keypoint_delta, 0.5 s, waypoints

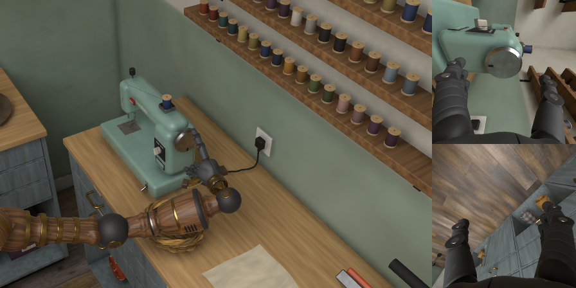R -14 1359 311, 0 100 0, 17 0 99, 126, tips 0 -75 145, 23 74 147, 0 74 147, -23 74 147. L -12 1102 1274, -45 -1 89, 1 -100 0, 126, tips 0 76 145, 23 -74 147, 0 -74 147, -23 -74 147. Camera 2202, 3 64 77, 100 -5 0

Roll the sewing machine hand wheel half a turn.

L494501541476521488477479487t500485500i500515500m500514499r500514500
